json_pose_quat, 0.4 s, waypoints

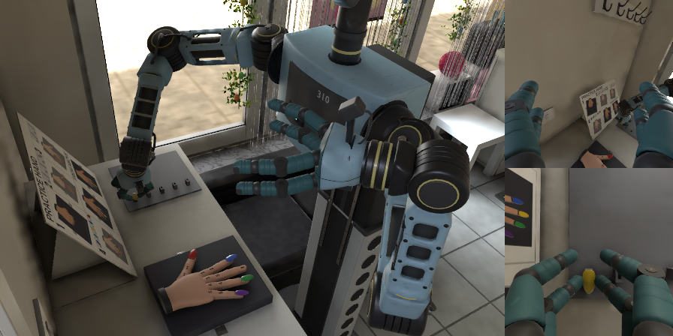R 439 -324 939, -2 -42 -91, -100 5 0, 24, tips 19 -20 131, 19 20 131, -19 14 132, -19 -14 132. L 411 230 1451, 61 -79 -10, -78 -62 11, 112, tips 19 66 131, 19 -66 131, -19 -66 131, -19 66 131. Base. Camera 695 618 1804, -44 -63 -63, -85 53 6
{"right": {"position": [0.439, -0.324, 0.939], "rotation": [0.158, 0.672, -0.708, 0.149], "gripper": 0.024, "thumb": [0.019, -0.020, 0.131], "index": [0.019, 0.020, 0.131], "middle": [-0.019, 0.014, 0.132], "ring": [-0.019, -0.014, 0.132]}, "left": {"position": [0.411, 0.230, 1.451], "rotation": [0.328, 0.681, -0.290, 0.587], "gripper": 0.112, "thumb": [0.019, 0.066, 0.131], "index": [0.019, -0.066, 0.131], "middle": [-0.019, -0.066, 0.131], "ring": [-0.019, 0.066, 0.131]}, "base": [0.000, 0.000, 0.000]}

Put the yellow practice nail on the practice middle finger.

{"right": {"position": [0.440, -0.324, 0.971], "middle": [-0.019, 0.008, 0.130], "ring": [-0.019, -0.008, 0.130]}}
